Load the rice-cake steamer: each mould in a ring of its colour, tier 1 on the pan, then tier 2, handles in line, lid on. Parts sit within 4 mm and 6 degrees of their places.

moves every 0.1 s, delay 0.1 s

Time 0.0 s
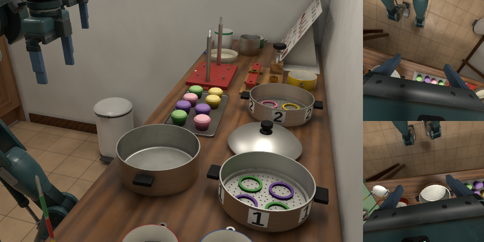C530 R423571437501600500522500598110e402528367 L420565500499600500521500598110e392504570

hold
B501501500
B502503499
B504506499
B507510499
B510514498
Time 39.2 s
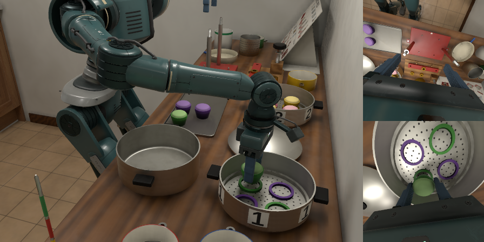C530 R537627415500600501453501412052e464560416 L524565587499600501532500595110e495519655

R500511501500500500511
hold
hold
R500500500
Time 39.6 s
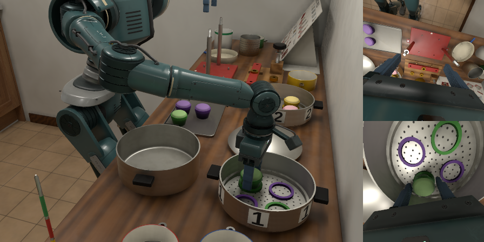C530 R537630416500600501453501412063e464561417 L524565587499600500532500595110e495519655

hold
hold
R500491500
R500481500
R500468501
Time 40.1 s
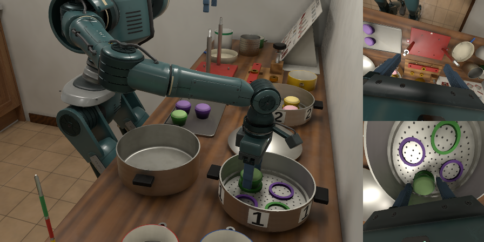C530 R537628416500600501453501412063e464560416 L524565587499600501532500595110e495519655

R499463505500499499500
R496470515500498499500
R493484526499497499500
R489495540499496498500
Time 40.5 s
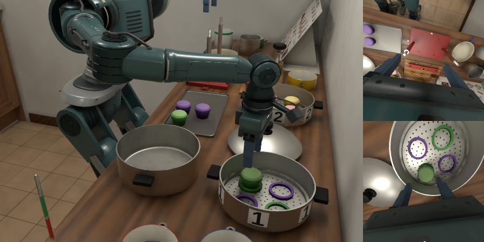C530 R536615421502600500455501411063e461555414 L524565587499600501532500595110e495519655

R486500551499494497500
R483502559499493497500e497496498
R483504562499493497500
R483504563499493497500
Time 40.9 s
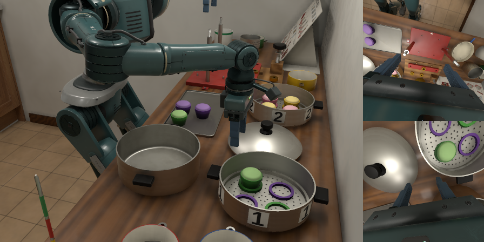C530 R529616445507600498464500407063e459554414 L524565587499600501532500595110e495519655

R483506565500493497500
R482506564500493496500
R482506564500492496500
R482506565500492497500
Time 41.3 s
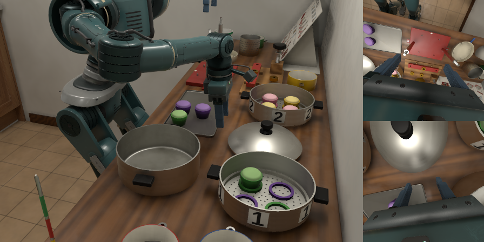C530 R522618472512599497474501403063e467556418 L524565587499600501532500595110e495519655

R482506564500493497500e534503525
R484505557500494497500
R486503549500494497500
R489503537500496498500
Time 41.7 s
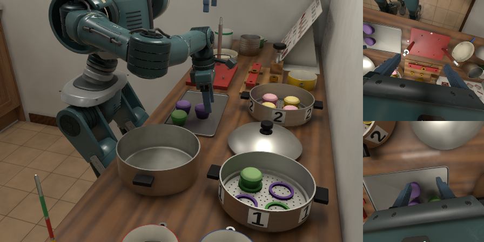C530 R516620496517599498483500401063e481557428 L524565587499600501532500595110e495519655

R493502525500497498500
R496501513
R499500505
hold
